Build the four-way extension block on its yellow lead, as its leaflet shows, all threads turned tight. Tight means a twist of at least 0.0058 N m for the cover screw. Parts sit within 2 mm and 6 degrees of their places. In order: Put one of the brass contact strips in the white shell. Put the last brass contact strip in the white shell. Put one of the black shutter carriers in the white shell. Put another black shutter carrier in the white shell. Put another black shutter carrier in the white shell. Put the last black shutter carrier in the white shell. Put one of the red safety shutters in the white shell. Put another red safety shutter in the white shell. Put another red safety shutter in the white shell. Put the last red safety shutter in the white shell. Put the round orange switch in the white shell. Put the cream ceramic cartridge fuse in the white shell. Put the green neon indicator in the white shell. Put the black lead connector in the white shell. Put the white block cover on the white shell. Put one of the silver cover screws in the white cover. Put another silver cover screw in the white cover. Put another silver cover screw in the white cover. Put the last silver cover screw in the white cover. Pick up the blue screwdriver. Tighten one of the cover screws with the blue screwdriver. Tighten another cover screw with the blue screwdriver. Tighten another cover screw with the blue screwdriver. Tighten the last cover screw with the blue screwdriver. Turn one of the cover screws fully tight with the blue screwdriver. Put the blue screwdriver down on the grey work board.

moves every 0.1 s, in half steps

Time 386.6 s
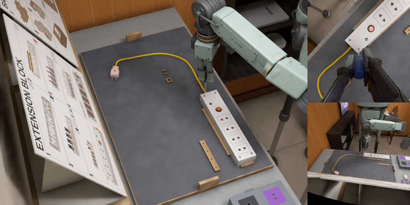C550 R534741480506600497464500407014e594700421

R500494500502406499500e526454508
R500498500502386499500
R501500502500380500500
R499500503500378500500e527474506
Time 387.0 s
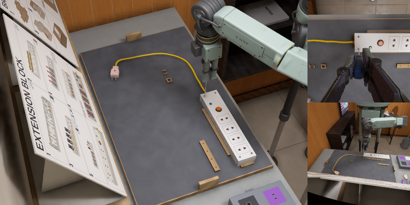C550 R534740480506600502544500410014e600690423

R498498501500376500500e518496498
R498500501500376500500e518502496
R498500501500376500500e518502496
R500500500500376500500e518500498
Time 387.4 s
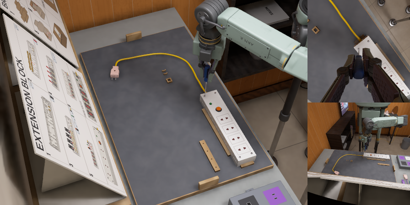C550 R534740481502600506598500478014e604689423

R498500501500376500500e519492500
R498500501500376500500e513496500
R498500501500374500500e510500499
R500500500500378500500e506502498
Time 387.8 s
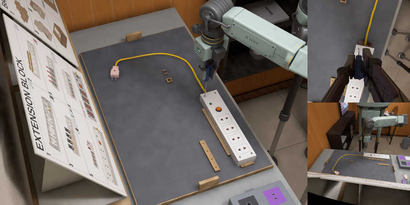C550 R533740481496600505578500562014e607688423

R499500498500380500500e503496501
R499500498500382500500e498498501
R499500498500382500500e492502501
R498500501500380500500e485506501
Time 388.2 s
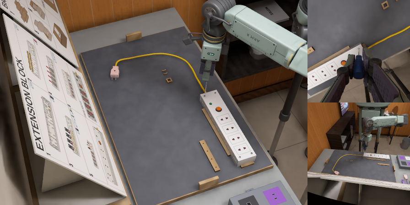C550 R533740480494600500505500600014e607688423

R500500500500378500500e487496504
R499500498500380500500e485494505
R501500497500380500500e481506500
R499502498500392500500e482504502
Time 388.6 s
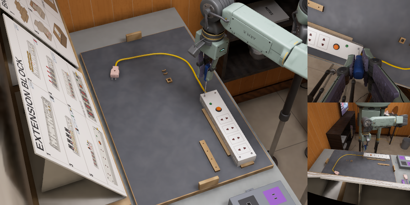C550 R533740480495600496428500569014e603688423

R500502500500416500500e481510500
R500504500499452498500
R500506500500482500500e492510496
R501504497
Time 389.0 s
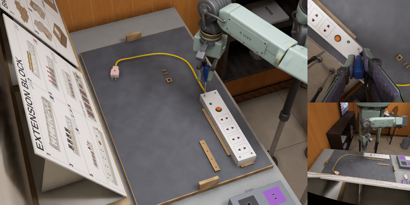C550 R533741480497600494411500545014e601690423

R504502499
R504502499500500500500
R504502499500506500500
R502502499499534498500
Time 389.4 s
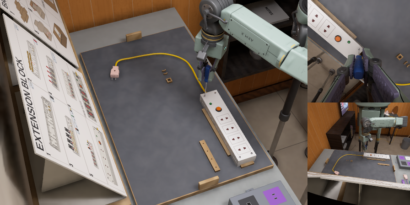C550 R534741480496600495413499548014e602691422

R500502500499566498500e497522492
R498504501499596498500
R496504501500614500500
R497504503500622500500e494540489
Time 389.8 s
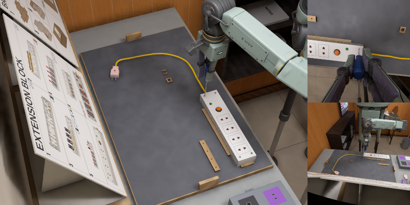C550 R533741480494600498465500594014e600699420

R499504503500624500500e499532492
R499504503500624500500e504518494
R499504503502624499500e500524494
R501504502502626499500e501512497
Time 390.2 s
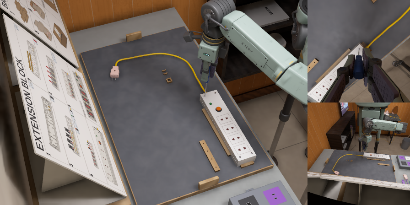C550 R533741480495600503551500586014e600703419

R501504502500624500500e504500499
R501504502500626500500e500500500
R501504502502624499500e498498501
R501504502502626499500e497484505
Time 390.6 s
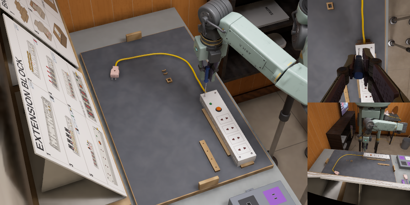C550 R533741481499600506599500513014e600703419

R503504501500626500500e496482506
R503504501500624500500e494482506
R502504499499616498500e491486505
R500504500501574497500
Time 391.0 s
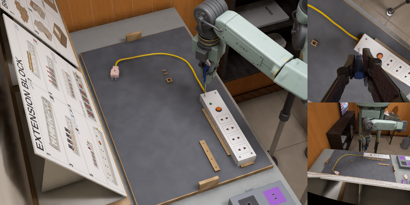C550 R534741481504600505576500436014e599699420

hold
R500504500500506500500
hold
hold
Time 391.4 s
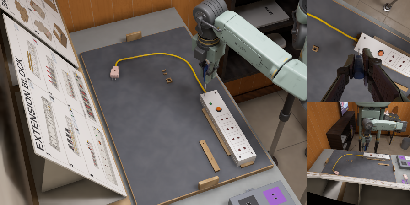C550 R534741481504600505572500431014e598700420

R500502500500490500500
R500500500500482500500
R500494500500486500500
R500488500500492500500
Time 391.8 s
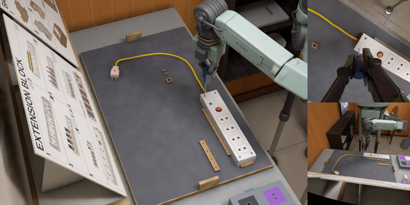C550 R534741481504600505578500437014e599699420

R501482502500484500500
R503480501500470500500e513470508
R505482503500440500500e528456510
R509486501500412500500
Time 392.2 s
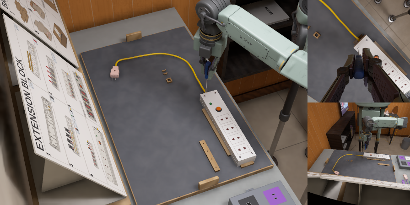C550 R534737481502600506594500465014e602693421

R509492503500396500500e534472506
R511496503502390499500e523498499
R509498503502386499500e518502498
R509498503500384500500e516498499
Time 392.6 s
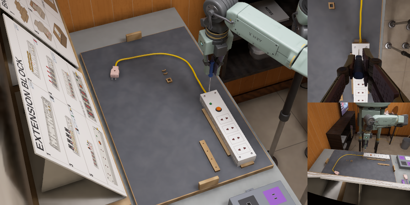C550 R537736482497600506591500542014e608689422

R512498504500384500500e510502499
R511496503500384500500e508500499
R511498503500384500500e507494502
R509498503500384500500e506490504
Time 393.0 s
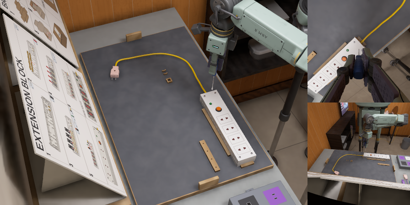C550 R539736482494600502530500595014e610689422

R510496505500384500500e499490504
R511496503500384500500e497494503
R511498503500388500500e495492504
R511502503500398500500e492496503
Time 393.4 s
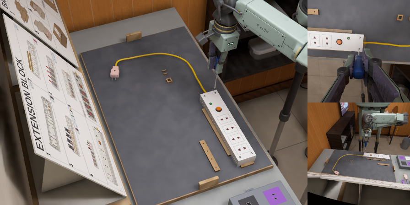C550 R541735483494600496452500588014e610687423

R507506502502422499500e496496501
R504512501502448499500e496502499
R503510501500474500500e496504499
hold
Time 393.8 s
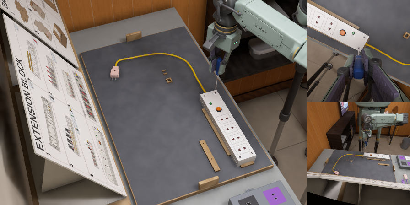C550 R542737483496600495426500567014e609687423

R500500500
hold
R499502498
R498512501499502498500
R499522503499504498500
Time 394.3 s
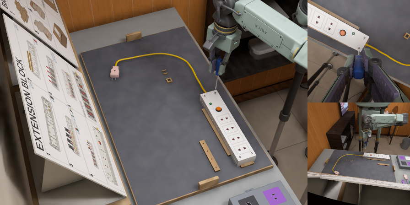C550 R542738483496600495426500568014e608687423

R499522503500504500500
R500516500
R500510500
hold
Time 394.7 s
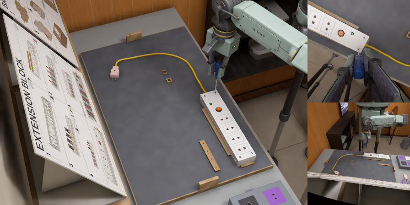C550 R542741483496600495428500569014e608689422

hold
R501502497
R503502497
R504502494
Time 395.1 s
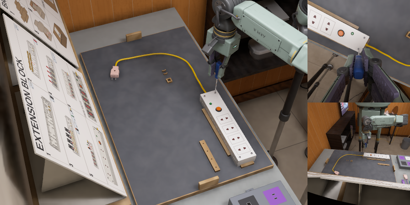C550 R542741483496600496428500569014e608689422

R503502497500506500500
R501504497499528498500
R498502501497552499500
R498502501497582499500
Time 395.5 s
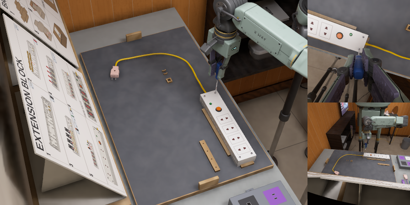C550 R542741483495600496442500582014e608692421

R499504503500604500500
R499504503500618500500e492542488
R499504503500620500500e505514496
R499504503500620500500e504516494
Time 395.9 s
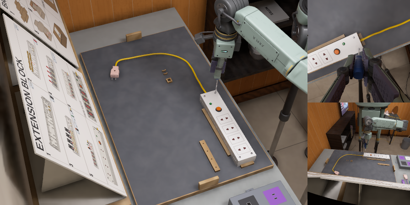C550 R542741483494600500517501599014e606700419

R501504502500618500500e501516496
R501504502502618499500e502506499
R501504502502618499500e502504499
R501504502500618500500e496506499
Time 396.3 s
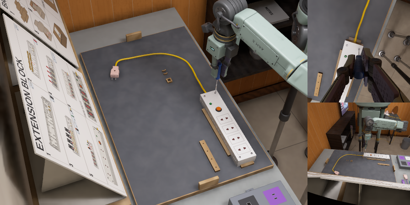C550 R542741484496600505586501552014e606702418

R503504501500618500500e494498502
R503504501500620500500e499488503
R503504501500618500500e491490505
R502504499499618498500e486496502
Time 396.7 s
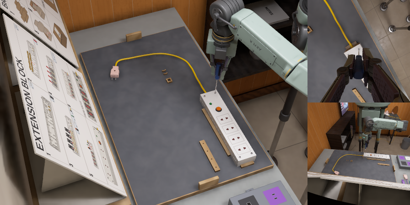C550 R543741484501600506596501471014e605701418

R502504499501620497500e489490504
R502504499501620497500e494480506
R502504499500618500500e491488505
R502504499500618500500e485492507
